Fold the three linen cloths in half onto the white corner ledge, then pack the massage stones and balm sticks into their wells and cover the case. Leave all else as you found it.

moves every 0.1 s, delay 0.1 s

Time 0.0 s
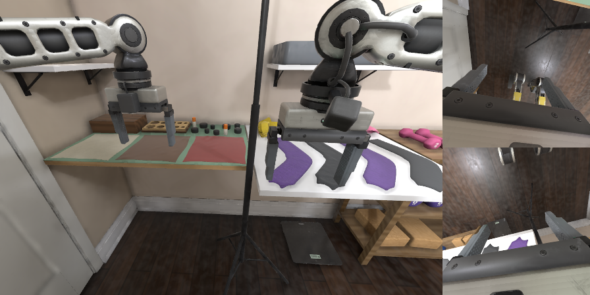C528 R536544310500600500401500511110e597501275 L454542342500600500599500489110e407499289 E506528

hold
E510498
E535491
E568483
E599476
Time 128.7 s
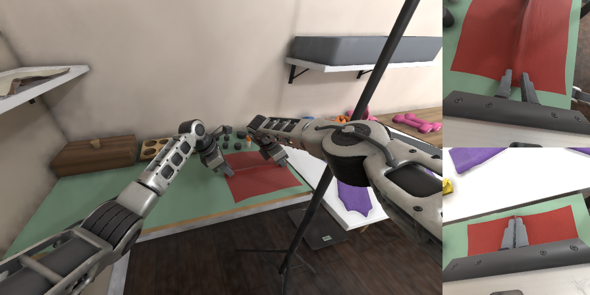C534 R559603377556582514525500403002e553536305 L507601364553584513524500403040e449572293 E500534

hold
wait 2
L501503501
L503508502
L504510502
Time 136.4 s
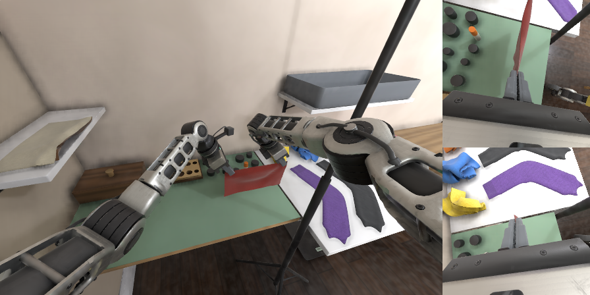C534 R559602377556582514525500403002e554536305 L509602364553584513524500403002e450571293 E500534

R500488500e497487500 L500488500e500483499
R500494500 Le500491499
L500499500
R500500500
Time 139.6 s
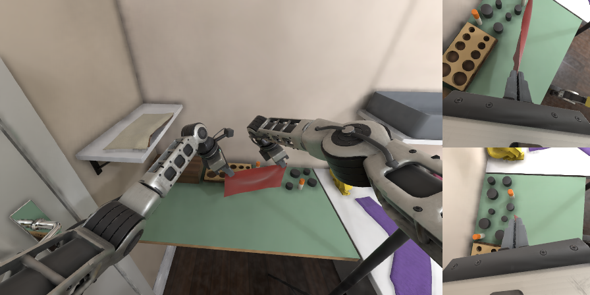C534 R559604377556582514525500403002e553537305 L509604364553584514525500403002e450572292 E500534

hold
hold
R498494503502499501500 L499494500502499501500
R497487506504497501500 L498487501504497501500
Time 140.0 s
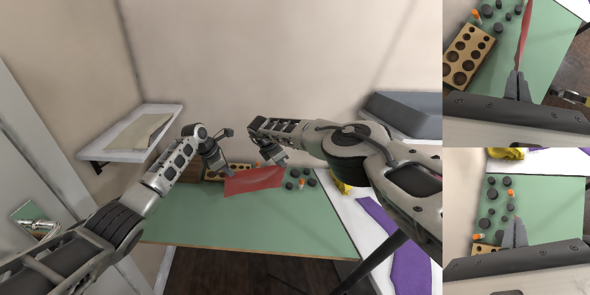C534 R559604377556582515525500403002e554536305 L508604364552584514525501403002e450572292 E500534

R495479508506496502500 L497480501506496502500
R493475511508495503500 L496475501508495502500
R493473512509494503500 L496472501508494502500
R492472513509494503500 L496472501508494503500
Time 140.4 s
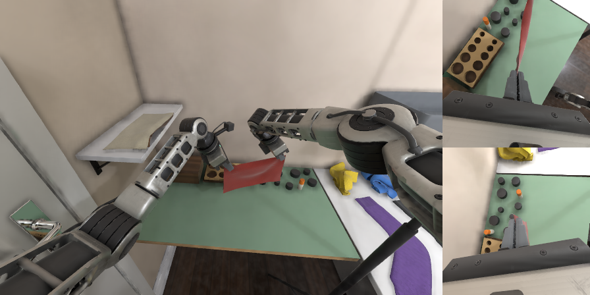C534 R556593382551581529532513406002e560526305 L507593365548583528532513406002e447574291 E500534

R492472513508494503500 L496472502509494503500
R492473513508494504500 L496473502509494504500
R492473513509493504500 L496473502509494504500
R492472513509493504500 L497472502509493504500
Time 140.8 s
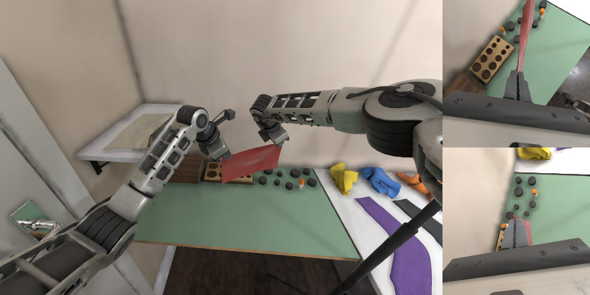C534 R553582387544580541538525411002e565518303 L505582366541581541539525411002e446572292 E500534

R491472513509493504500 L497473502508493504500
R490473514509493505500 L497473503508493504500
R490473514509493505500 L496473503509493505500
R490473514509493505500 L497473503509493505500
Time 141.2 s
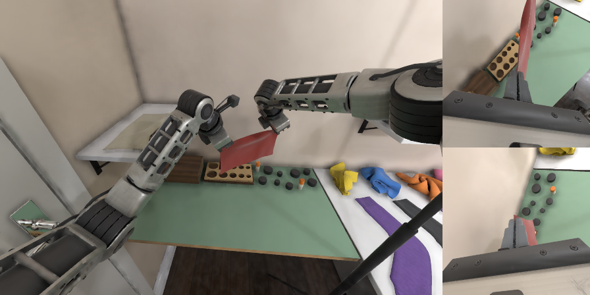C534 R549570392534576556545539420002e568513301 L504570367531577555546539420002e446569294 E500534

R490473514509493505500 L497473503508493505500
R490474513508493505500 L497473502508493506500
R490474513508493506500 L497474502509493506500
R490475513508493507500 L497475503508493506500
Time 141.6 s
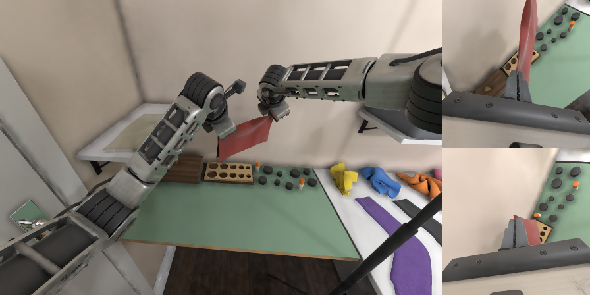C534 R545558398522570568550552431002e571510300 L502558368518571568550553431002e448564297 E500534

R489475513508493506500 L497475504508493506500
R489475514508492506500 L498476503508493507500
R489476513508493507500e503496498 L498476503508493507500
R490476513508493507500e502497498 L498476503507493507500
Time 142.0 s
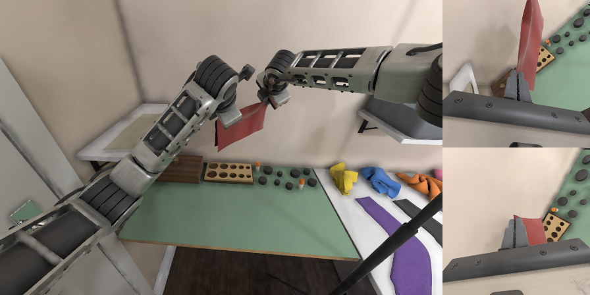C534 R540547404507563577551565443002e573508299 L501547369504564577550565443002e450557300 E500534

R489476513508493507500 L497477504507493507500
R489477512507493507500 L498477504507492507500
R488478512507493508500 L498477504507493507500
R488478512507493508500 L498478503507493508500
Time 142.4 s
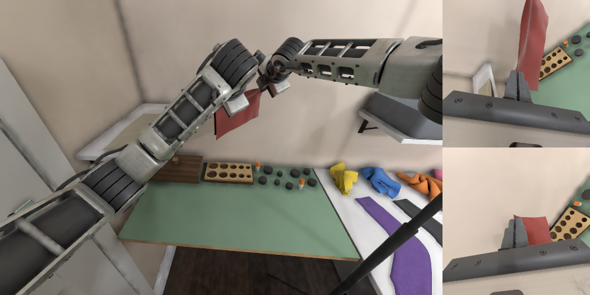C534 R534536410490553584548577458002e572509299 L500535371487554583548577458002e454549302 E500534

R488478512507492508500 L498478504507493508500
R489479512506493508500 L499478504506493508500
R491483510505495506500 L499483503505495506500
R493488507504496504500 L499488502504496504500
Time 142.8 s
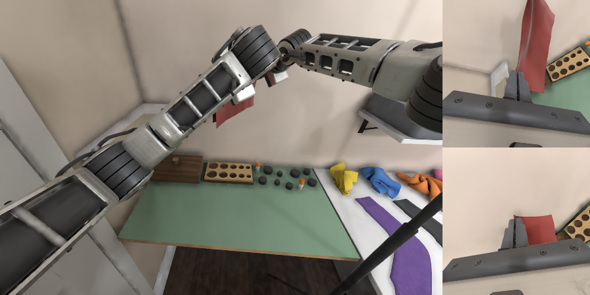C534 R530527415477544587543585468002e570512301 L500527372474545586543585469002e458542303 E500534

R496494503 L499493502
R499498501501499501500
L501500500500500501500
hold
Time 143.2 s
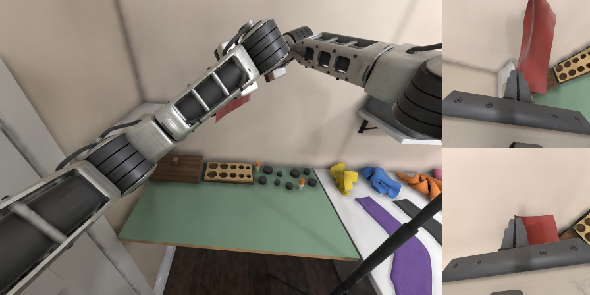C534 R529525416474541587541587472002e569512301 L499525373471542586542586472002e459541303 E500534

L500500500500500500500
hold
hold
Le504506498
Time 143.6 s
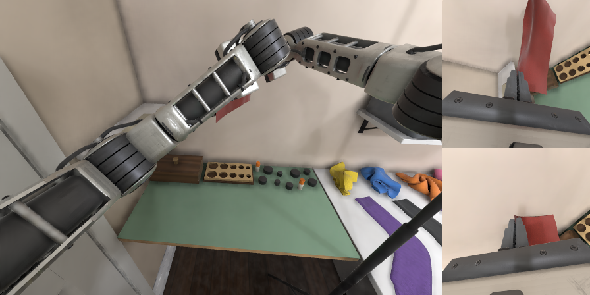C534 R529525416474541587541587472002e569512301 L499525373471542586541587472002e459540303 E500534

Le510511496
Le514515494
Le515515493
hold
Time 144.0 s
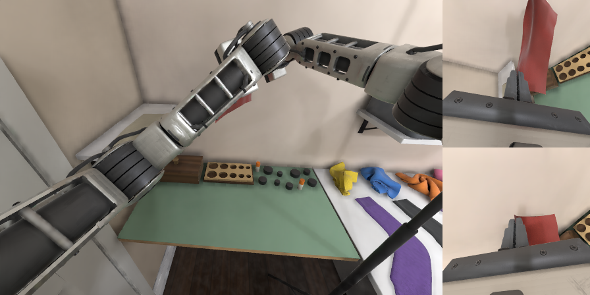C534 R529525416474541587541586472002e569512301 L499525373471542586542586472002e464546300 E500534

R500499500 Le504505497
hold
hold
L500500500
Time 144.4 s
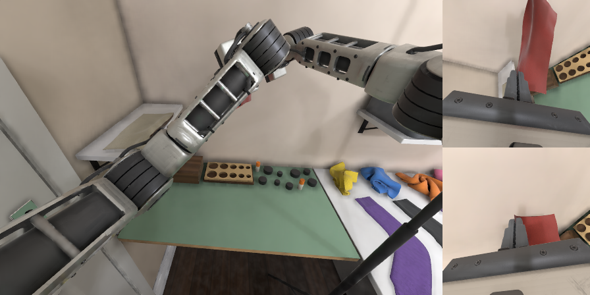C534 R529525416474541587541587472002e569512301 L499525373471542586541587472002e465547300 E500534

hold
hold
hold
B500500503
B500500512
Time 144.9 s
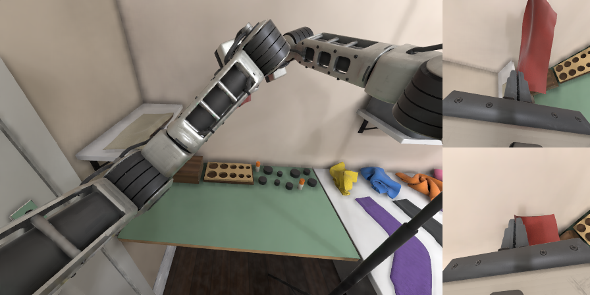C534 R529525416474541587541587472002e569512301 L499525373471542586541587472002e465547300 E500534

B500500526
R498500500 L498500500 B500500540
R497500500 B500500552
R497500501 B500500561
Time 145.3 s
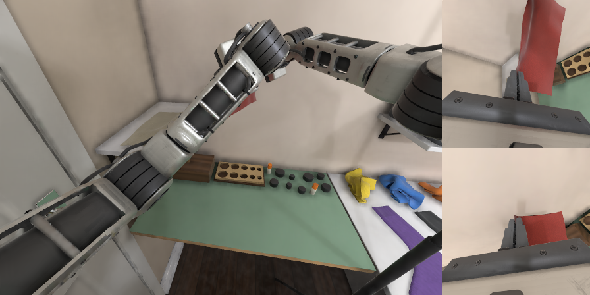C534 R528525416473541587541587472002e571512299 L499525373471542586541587472002e467547300 E500534

L499500500 B500500568
R499500500 B500500572
B500500572
B500500569
